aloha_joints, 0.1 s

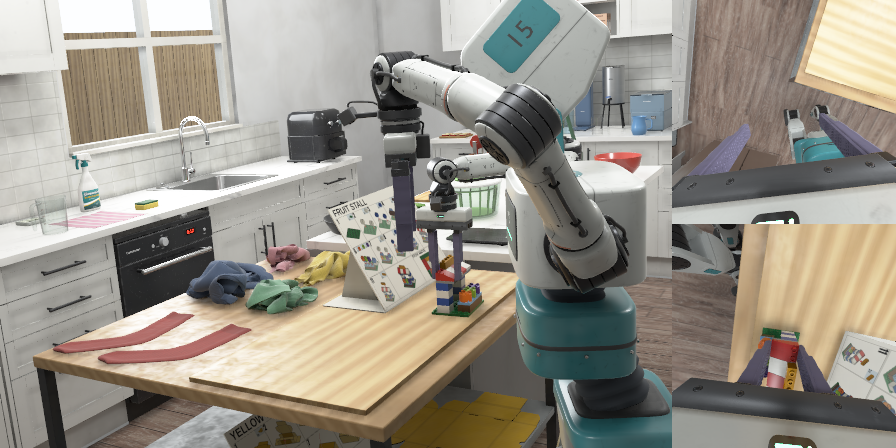R joints 68 109 -66 125 -82 88 128, 266 -470 115, 1 0 -100, 93 -36 1, 47. L joints 154 40 -112 104 141 -101 60, 324 183 371, 0 0 -100, 0 -100 0, 128. Torso joints 372. Base. Camera 258 1450 657, 14 -97 -20, -99 -12 -8
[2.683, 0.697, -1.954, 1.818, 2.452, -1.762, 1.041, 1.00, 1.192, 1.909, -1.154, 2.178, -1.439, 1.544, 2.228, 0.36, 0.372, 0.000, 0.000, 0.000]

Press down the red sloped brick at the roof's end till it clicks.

[2.682, 0.690, -1.952, 1.808, 2.454, -1.766, 1.039, 1.00, 1.187, 1.905, -1.158, 2.177, -1.438, 1.542, 2.228, 0.28, 0.371, 0.000, 0.000, 0.000]
